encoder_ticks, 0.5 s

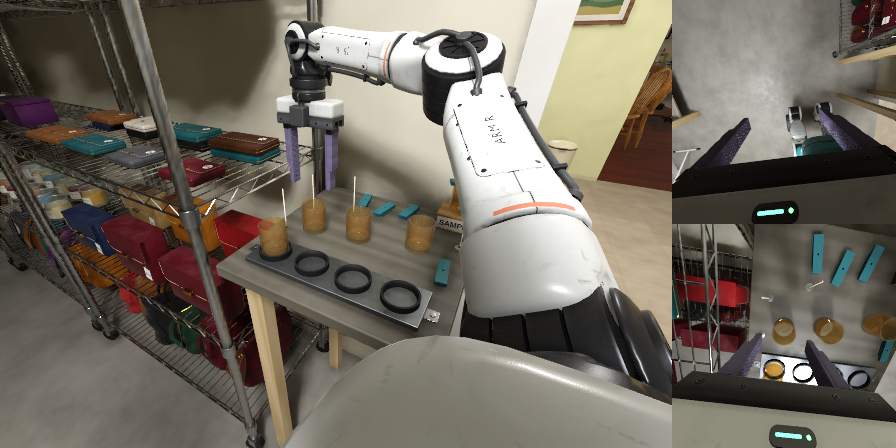R joints -39 123 32 53 -62 96 -105, 458 -591 128, 0 0 -100, -100 1 0, 80. L joints 160 23 -132 75 149 -106 36, 396 193 329, 0 0 -100, 0 -100 0, 128. Torso joints 215. Base. Head -61 31. Camera 114 -79 387, 42 -75 -52, -87 -49 0
1603,3452,2411,2652,1337,3139,851,80,3873,2314,551,2903,3741,841,2457,128,215,0,0,2048,1355,2403

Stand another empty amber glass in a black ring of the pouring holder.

1598,3437,2403,2680,1331,3112,864,80,3873,2313,552,2902,3741,841,2457,128,215,0,0,2048,1356,2403
